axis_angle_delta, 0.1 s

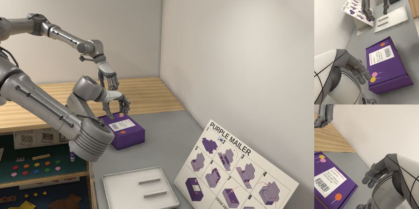R 546 -85 201, 25 8 -97, 92 30 26, 44, tips 14 21 134, 25 81 136, 7 81 136, -11 81 131. L 602 213 191, 0 0 -100, -36 93 0, 40, tips 14 -23 134, 25 -79 135, 6 -79 135, -12 -79 132. Base. Camera 130 -1231 817, 43 80 -43, 89 -46 3

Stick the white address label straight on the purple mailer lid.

right position: -0.1 -0.1 0.0; gripper: 4.4; thumb: 0.0 0.0 0.0; index: 0.0 0.0 0.0; middle: 0.0 0.0 0.0; ring: 0.0 0.0 0.0
left position: 0.0 -0.1 0.0; gripper: 4.0; thumb: 0.0 -0.1 -0.1; ring: 0.0 -0.1 0.0
base: 0.0 0.0 0.0
